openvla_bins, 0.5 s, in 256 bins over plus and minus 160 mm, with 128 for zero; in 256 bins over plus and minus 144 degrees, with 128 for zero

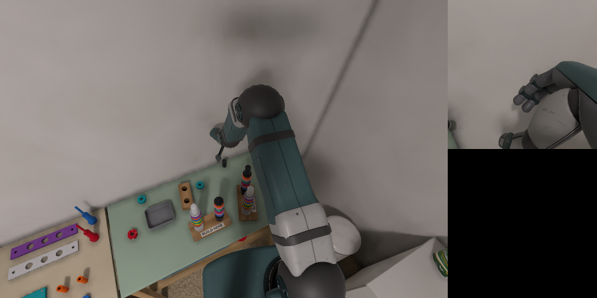R -9 -36 1048, 27 31 91, -68 -61 40, 41, tips 15 19 124, 24 75 126, 6 75 125. Base. Camera 1083, 0 -63 -78

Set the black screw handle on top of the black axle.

133 167 219 131 129 121 110 128 128 128 128 128 128 128 128 128 128 128 128
